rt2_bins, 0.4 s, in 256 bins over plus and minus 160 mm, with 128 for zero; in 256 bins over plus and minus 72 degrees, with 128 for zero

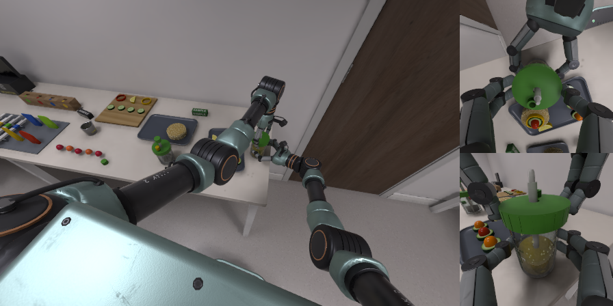R 648 72 55, 38 89 -24, 92 -39 0, 61, tips 0 -40 145, 12 37 146, -12 38 146. L 651 75 115, 1 0 -100, -98 19 0, 68, tips 0 44 145, 12 -41 146, -12 -40 147. Base. Head 20 53. Camera 125 25 684, 56 21 -80, 34 -94 0

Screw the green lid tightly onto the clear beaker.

0 128 128 128 128 128 128 162 128 128 128 128 128 128 128 128 128 128 128 121 128 128 128 148 128 128 128 128 128 128 128 128 128 128 128 128 128 128
